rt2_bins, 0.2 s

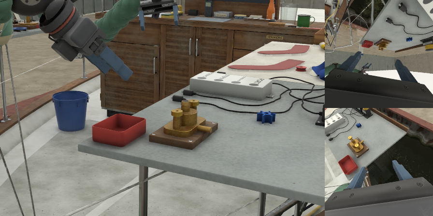R 703 -323 230, 48 53 -70, 78 -63 6, 76. L 551 352 229, 33 -74 -58, 94 28 17, 97. Camera 1071 -1118 424, -31 90 -29, 94 33 2

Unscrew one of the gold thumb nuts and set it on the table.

0 133 158 127 126 156 105 151 152 109 119 156 123 123 96
